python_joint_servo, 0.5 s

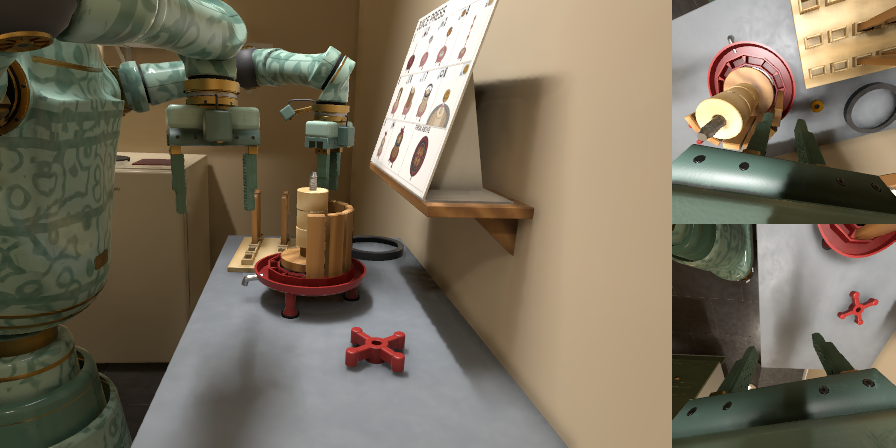R joints 124 53 -98 131 -117 116 -70, 394 -227 230, 4 -12 -99, 95 30 0, 76. L joints 116 16 -102 78 137 -102 60, 565 67 207, 0 -1 -100, 52 86 -1, 32. Torso joints 244. Base. Camera 485 -851 362, 10 96 -24, 99 -10 4
right.servo_j([2.162, 0.933, -1.719, 2.282, -2.037, 2.031, -1.225])
right.gripper.move(0.076)
left.servo_j([2.029, 0.288, -1.781, 1.362, 2.394, -1.784, 1.051])
left.gripper.move(0.032)
torso.move(0.244)
base.move(0.000, 0.000, 0.000)

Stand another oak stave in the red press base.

left.servo_j([2.009, 0.479, -1.705, 1.489, 2.378, -1.885, 0.716])
